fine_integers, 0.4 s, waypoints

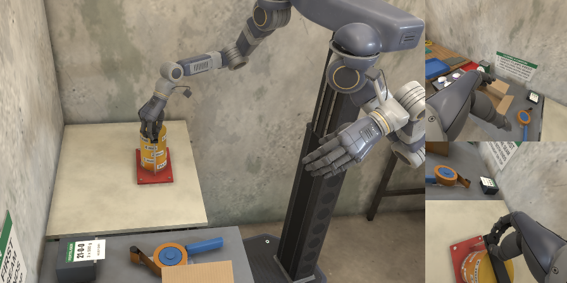R 483 -243 212, -1 0 -100, 87 50 -1, 21, tips 14 29 124, 25 67 125, 5 64 124, -10 41 57, -22 41 52. L 278 392 552, 50 -50 -71, -78 -62 -11, 96, tips 15 12 123, 21 -106 124, 4 -106 125, -13 -107 122, -28 -104 102. Base. Camera 828 1007 1132, -34 -73 -59, -92 38 7
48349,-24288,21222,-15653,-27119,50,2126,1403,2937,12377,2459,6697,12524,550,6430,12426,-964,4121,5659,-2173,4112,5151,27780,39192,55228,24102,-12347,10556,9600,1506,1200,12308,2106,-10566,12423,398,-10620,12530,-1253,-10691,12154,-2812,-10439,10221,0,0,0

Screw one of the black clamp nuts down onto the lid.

48346,-24149,21199,-24358,-19818,93,682,1878,4919,11764,2157,5487,12122,621,5640,12130,-1015,4254,5585,-2140,4115,5135,27793,39271,55203,24090,-12347,10556,9600,1501,1195,12310,2111,-10562,12425,398,-10616,12531,-1257,-10691,12154,-2816,-10435,10223,0,-44,2
